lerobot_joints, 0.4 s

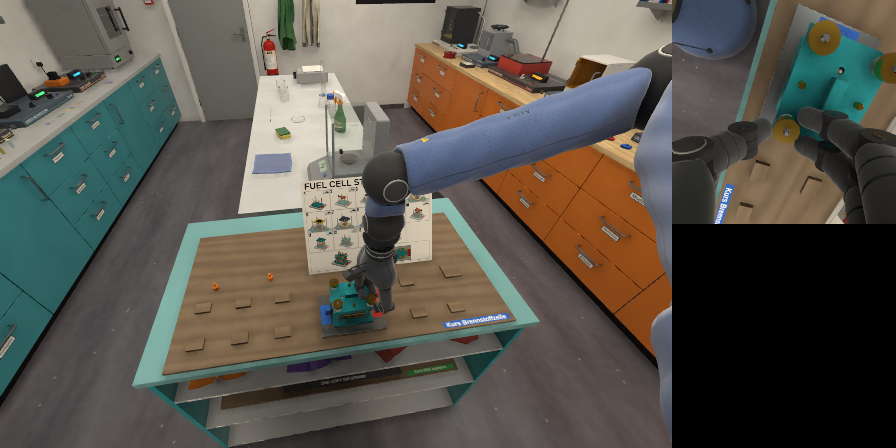R joints 102 35 -113 132 -72 -3 163, 540 -127 131, 1 0 -100, 93 37 1, 23, tips 0 -23 177, 15 22 178, -15 22 178. Torso joints 773. Base. Head -4 42. Camera 140 -11 755, 74 -4 -67, -6 -100 0
{"j1.pos": 102.3, "j2.pos": 34.7, "j3.pos": -112.7, "j4.pos": 132.4, "j5.pos": -72.1, "j6.pos": -3.5, "j7.pos": 163.5, "grip.pos": 15, "thumb_x.pos": 0.0, "thumb_y.pos": -23.3, "thumb_z.pos": 177.1, "index_x.pos": 15.2, "index_y.pos": 22.3, "index_z.pos": 178.2, "middle_x.pos": -15.2, "middle_y.pos": 21.8, "middle_z.pos": 177.9, "t1.pos": 772.8, "forward.pos": 0.0, "left.pos": 0.0, "turn_left.pos": 0.0, "pan.pos": -3.6, "tilt.pos": 42.0}

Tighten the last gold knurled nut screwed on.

{"j1.pos": 103.4, "j2.pos": 34.7, "j3.pos": -113.1, "j4.pos": 132.6, "j5.pos": -71.5, "j6.pos": -2.7, "j7.pos": 150.9, "grip.pos": 15, "thumb_x.pos": 0.0, "thumb_y.pos": -23.2, "thumb_z.pos": 177.0, "index_x.pos": 15.2, "index_y.pos": 22.8, "index_z.pos": 178.4, "middle_x.pos": -15.2, "middle_y.pos": 21.6, "middle_z.pos": 177.8, "t1.pos": 770.8, "forward.pos": 0.0, "left.pos": 0.0, "turn_left.pos": 0.0, "pan.pos": -3.8, "tilt.pos": 42.0}
